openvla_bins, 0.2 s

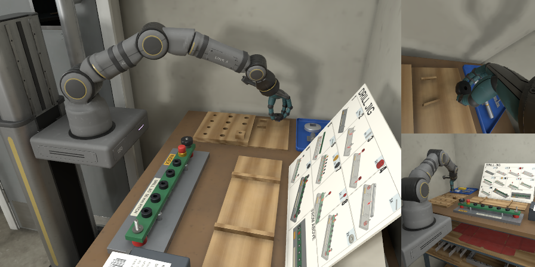R 267 -62 1092, 4 88 47, 92 -22 33, 29, tips 12 18 104, 20 60 106, 6 59 105. Base. Camera 534, -4 -88 -48

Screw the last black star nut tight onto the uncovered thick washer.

106 134 100 128 126 126 46 128 128 128 128 128 128 128 128 128 128 128 128
